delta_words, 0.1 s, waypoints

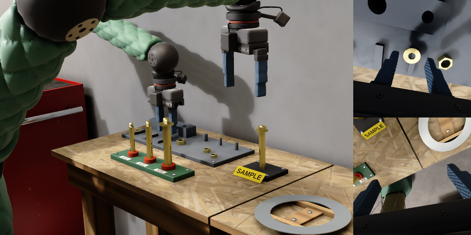R 129 256 1199, 0 100 0, 44 0 -90, 110. L -49 470 1652, 0 100 0, 65 0 -76, 44. Camera 506, -1 26 97, 100 5 0

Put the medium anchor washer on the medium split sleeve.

R right 0 tipaway 0 L down 16 near 1 tipaway 0
